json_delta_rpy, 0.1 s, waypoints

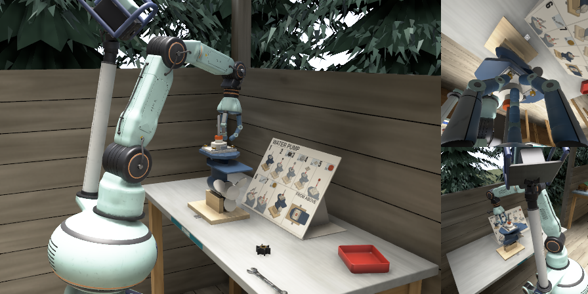R 393 125 1013, -18 -12 -98, 20 -98 8, 19, tips 0 -18 147, 15 9 147, -15 9 147. Base. Camera -430 -1376 1313, 46 87 -20, 88 -47 0

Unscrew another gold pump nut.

{"arm": {"position": {"x": -6.7, "y": 4.9, "z": -4.2}, "rotation": {"roll": -3.6, "pitch": -5.7, "yaw": -26.4}, "thumb": {"thumb_x": 0.0, "thumb_y": 0.1, "thumb_z": -0.9}, "index": {"index_x": 0.6, "index_y": 0.6, "index_z": 0.8}, "middle": {"middle_x": -0.5, "middle_y": -0.9, "middle_z": 0.6}}, "base": {"forward": -0.2, "left": 0.1, "turn_left": 0.0}}
